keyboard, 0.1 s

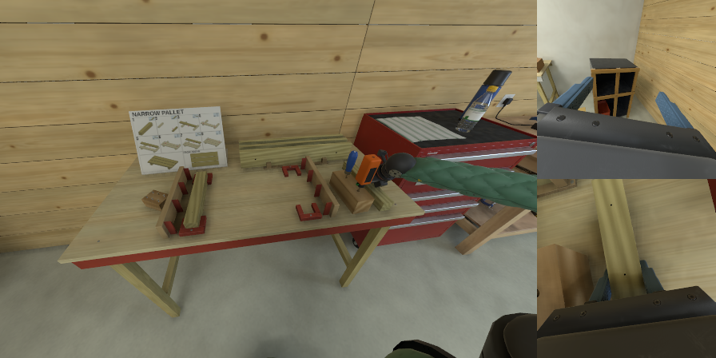R 434 530 622, -11 83 54, 98 0 19, 45. L -848 72 -167, -96 7 27, 28 10 96, 110. Base. Head -9 39. Camera 552, 0 63 77, 100 0 0

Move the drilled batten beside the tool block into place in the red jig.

R> d1 r23 x10 L> w1
